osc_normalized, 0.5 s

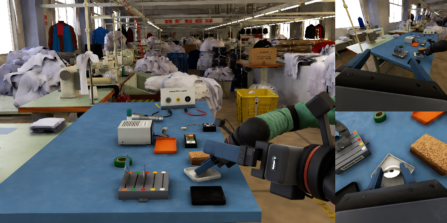R 776 -210 27, 73 -22 -64, -29 -96 0, 48. L 700 279 256, 70 -71 -7, -70 -66 -28, 110. Camera 737 791 432, 14 -97 -22, -99 -14 -2

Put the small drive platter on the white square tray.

[-0.013, 0.006, -0.034, 0.000, 0.000, 0.000, 0.23, 0.000, 0.000, 0.000, 0.000, 0.000, 0.000, -1.00]
